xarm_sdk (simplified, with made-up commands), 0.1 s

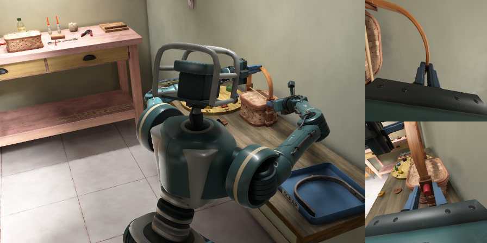R 658 161 131, 35 87 -34, 93 -37 0, 33. L 696 279 260, 93 -37 2, -2 1 100, 8. Base. Camera -693 -760 876, 58 67 -46, 74 -67 -4
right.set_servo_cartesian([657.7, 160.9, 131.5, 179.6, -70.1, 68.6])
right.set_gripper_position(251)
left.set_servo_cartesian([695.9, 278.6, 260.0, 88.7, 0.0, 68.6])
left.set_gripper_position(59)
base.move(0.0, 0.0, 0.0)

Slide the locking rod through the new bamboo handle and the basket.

right.set_servo_cartesian([654.2, 150.5, 132.4, 179.8, -70.1, 68.4])
right.set_gripper_position(387)
left.set_servo_cartesian([698.1, 278.1, 257.2, 89.9, 0.0, 68.5])
left.set_gripper_position(0)
base.move(-0.1, 0.1, 0.0)
